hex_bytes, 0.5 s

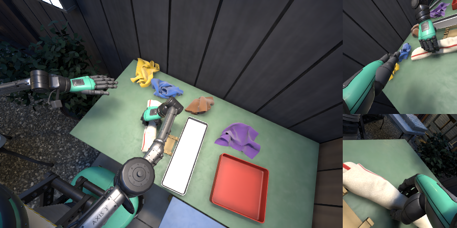R -64 768 308, 0 100 0, -100 0 9, 38, tips 15 17 125, 21 70 126, 4 70 125, -12 69 122, -28 66 109. L -311 642 388, 16 99 7, -87 17 -47, 30, tips 56 -104 74, 27 -143 97, 4 -154 102, -17 -145 97, -40 -123 85. Base. Camera 1560, 5 90 43, 100 -5 0

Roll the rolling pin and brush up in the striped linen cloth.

7FB8017A280980881CC3E7F27B88157FB8218047FA80C80D8008008007FF7F3800800800800800800800B14800800800800800800800800800800800800800800800800800800
